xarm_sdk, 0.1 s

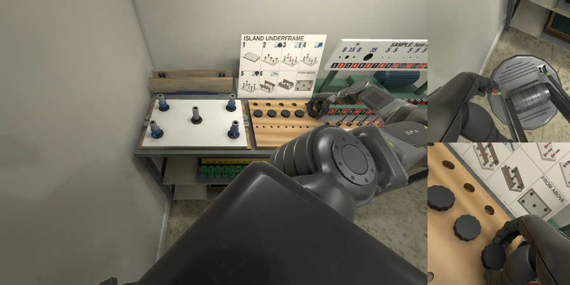R 88 -813 865, 0 -1 -100, 86 -51 1, 41, tips 15 17 125, 24 73 126, 6 72 126, -10 40 66, -21 39 60. L 101 145 789, -61 -35 -71, -75 -2 66, 96, tips 15 12 123, 21 -106 124, 4 -106 125, -13 -107 122, -28 -104 102. Base. Head -46 54. Camera 44 -56 1416, 40 -42 -81, -72 -69 1
right.set_servo_cartesian([88.1, -812.6, 865.3, 179.7, 0.2, 59.4])
right.set_gripper_position(361)
right.move_thumb(15.4, 16.7, 124.8)
right.move_index(23.9, 72.9, 125.6)
right.move_middle(5.9, 71.9, 126.2)
right.move_ring(-9.8, 40.5, 65.7)
right.move_little(-21.5, 39.1, 59.6)
left.set_servo_cartesian([100.5, 144.9, 789.3, 137.3, -14.7, -75.1])
left.set_gripper_position(850)
left.move_thumb(15.0, 12.0, 123.1)
left.move_index(21.1, -105.7, 124.2)
left.move_middle(4.0, -106.2, 125.3)
left.move_ring(-12.5, -106.9, 121.5)
left.move_little(-28.1, -104.4, 102.2)
base.move(0.0, 0.0, 0.0)
head.move(-46.0, 54.0)

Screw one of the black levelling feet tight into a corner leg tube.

right.set_servo_cartesian([87.6, -813.2, 864.7, 179.7, 0.3, 59.5])
right.set_gripper_position(223)
right.move_thumb(14.9, 18.9, 124.7)
right.move_index(23.8, 70.2, 125.5)
right.move_middle(5.9, 69.3, 125.4)
right.move_ring(-9.8, 40.5, 65.1)
right.move_little(-21.4, 39.5, 59.2)
left.set_servo_cartesian([100.4, 144.8, 789.3, 137.2, -14.6, -75.0])
base.move(-0.2, 0.1, 0.0)
head.move(-45.9, 53.8)
